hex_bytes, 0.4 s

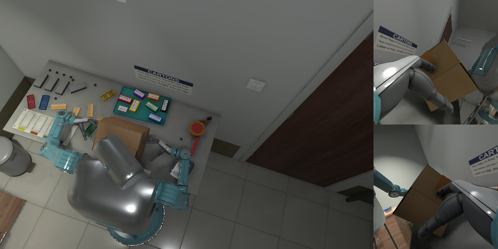R -100 1610 530, -92 28 -29, -37 -35 86, 96, tips 15 -13 123, 21 106 124, 4 103 125. L -447 1608 633, 61 28 -75, -79 36 -50, 96, tips 15 12 123, 21 -107 124, 4 -105 126. Base. Camera 1758, 7 91 40, 100 -8 0

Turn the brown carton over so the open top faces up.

86D81A87E780A1CAFA0008008008007FE7C081E8008237F48618527F58A5A2251E0008008008008008008007FD7ED7F8800800800
